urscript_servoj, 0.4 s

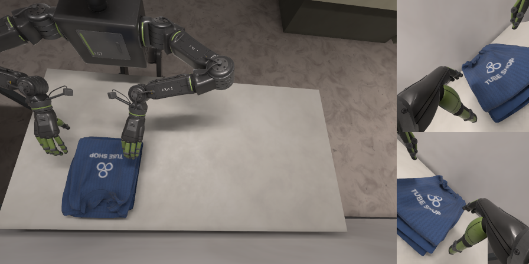R joints 93 58 -96 135 39 -68 76, 455 -148 968, 24 5 -97, 95 22 24, 96, tips 15 -12 123, 21 101 126, 4 106 126, -13 107 122, -28 104 102. L joints 110 48 -115 133 40 -65 91, 457 118 971, 24 -5 -97, -95 21 -24, 96, tips 15 12 123, 21 -104 125, 4 -106 126, -13 -107 122, -28 -103 103. Torso joints 386. Base. Camera 644 323 1740, -31 9 -95, -3 99 10
servoj([1.6246, 1.0043, -1.6777, 2.3518, 0.6862, -1.1848, 1.3278]) # right
rq_move(0) # right
set_thumb([0.015, -0.012, 0.123]) # right
set_index([0.021, 0.101, 0.126]) # right
set_middle([0.004, 0.106, 0.126]) # right
set_ring([-0.013, 0.107, 0.122]) # right
set_little([-0.028, 0.104, 0.102]) # right
servoj([1.9283, 0.8297, -2.0023, 2.3300, 0.6928, -1.1305, 1.5805]) # left
rq_move(0) # left
set_thumb([0.015, 0.012, 0.123]) # left
set_index([0.021, -0.104, 0.125]) # left
set_middle([0.004, -0.106, 0.126]) # left
set_ring([-0.013, -0.107, 0.122]) # left
set_little([-0.028, -0.103, 0.103]) # left
set_torso([0.386])
set_base([0.000, 0.000, 0.0000])

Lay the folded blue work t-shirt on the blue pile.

servoj([1.5479, 0.9683, -1.7022, 2.3923, 0.5281, -1.2143, 1.4211]) # right
rq_move(64) # right
set_thumb([0.015, 0.006, 0.124]) # right
set_index([0.021, 0.091, 0.125]) # right
set_middle([0.004, 0.092, 0.125]) # right
set_ring([-0.013, 0.093, 0.122]) # right
set_little([-0.028, 0.093, 0.107]) # right
servoj([1.8644, 0.7740, -2.0306, 2.3577, 0.5473, -1.1797, 1.6925]) # left
rq_move(65) # left
set_thumb([0.015, -0.005, 0.125]) # left
set_index([0.021, -0.090, 0.126]) # left
set_middle([0.004, -0.092, 0.126]) # left
set_ring([-0.013, -0.093, 0.122]) # left
set_little([-0.028, -0.091, 0.108]) # left
set_base([0.000, 0.000, -0.0002])
